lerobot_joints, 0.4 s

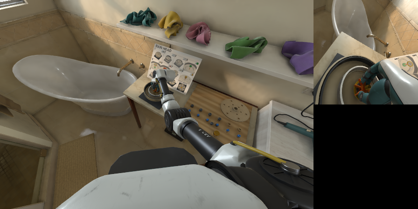R joints 44 -11 51 11 -63 -33, 643 -62 918, 0 0 -100, 81 59 0, 18, tips 15 27 124, 23 59 125, 7 61 125, -10 43 56, -22 42 51. Torso joints 458. Base. Head -6 56. Camera 63 -10 1549, 56 -6 -83, -11 -99 0
{"j1.pos": 43.8, "j2.pos": -11.0, "j3.pos": 51.0, "j4.pos": 11.2, "j5.pos": -63.4, "j6.pos": -33.1, "grip.pos": 18, "thumb_x.pos": 14.8, "thumb_y.pos": 27.3, "thumb_z.pos": 124.3, "index_x.pos": 23.4, "index_y.pos": 59.0, "index_z.pos": 125.3, "middle_x.pos": 6.6, "middle_y.pos": 60.8, "middle_z.pos": 124.6, "ring_x.pos": -9.8, "ring_y.pos": 42.7, "ring_z.pos": 56.1, "little_x.pos": -21.7, "little_y.pos": 41.7, "little_z.pos": 50.7, "t1.pos": 457.8, "forward.pos": 0.0, "left.pos": 0.0, "turn_left.pos": 0.0, "pan.pos": -6.0, "tilt.pos": 55.5}

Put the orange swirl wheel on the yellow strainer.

{"j1.pos": 43.8, "j2.pos": -11.0, "j3.pos": 50.9, "j4.pos": 11.3, "j5.pos": -63.3, "j6.pos": -33.1, "grip.pos": 47, "thumb_x.pos": 14.8, "thumb_y.pos": 11.8, "thumb_z.pos": 123.9, "index_x.pos": 24.3, "index_y.pos": 79.5, "index_z.pos": 124.8, "middle_x.pos": 6.3, "middle_y.pos": 76.9, "middle_z.pos": 124.8, "ring_x.pos": -9.8, "ring_y.pos": 41.7, "ring_z.pos": 59.1, "little_x.pos": -21.2, "little_y.pos": 39.7, "little_z.pos": 52.7, "t1.pos": 457.7, "forward.pos": 0.0, "left.pos": 0.0, "turn_left.pos": 0.0, "pan.pos": -6.0, "tilt.pos": 55.5}
